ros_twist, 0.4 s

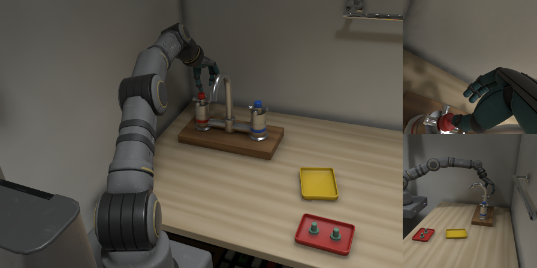R 682 140 166, 0 0 -100, 93 -37 0, 32, tips 13 17 104, 18 61 105, 4 61 105. Base. Camera -385 -404 763, 74 40 -54, 43 -90 -8

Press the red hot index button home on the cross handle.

twist: {linear: {x: 0.006, y: -0.001, z: -0.025}, angular: {x: 0.00, y: 0.00, z: 0.00}}
gripper: {position: 0.032}
thumb: {thumb_x: 0.000, thumb_y: 0.000, thumb_z: 0.000}
index: {index_x: 0.000, index_y: 0.000, index_z: 0.000}
middle: {middle_x: 0.000, middle_y: 0.000, middle_z: 0.000}
cmd_vel: {linear: {x: 0.000, y: 0.000}, angular: {z: 0.000}}
